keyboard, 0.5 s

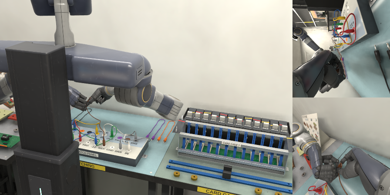R -284 658 1471, -75 63 -20, -13 16 98, 0, tips 14 37 124, 16 57 125, 7 45 63, -10 43 56, -22 42 51. L -292 687 1465, 74 62 27, -34 0 94, 0, tips 18 -38 106, 19 -51 108, 6 -45 63, -11 -43 56, -22 -42 51. Base. Camera 787, 0 39 92, 100 -1 0

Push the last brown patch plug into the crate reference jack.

R> thumb 1 4 -2 index 2 -4 -3 L> z5 thumb -1 11 2 index -2 -16 3 middle 0 1 10 ring 1 3 6 little 1 3 7
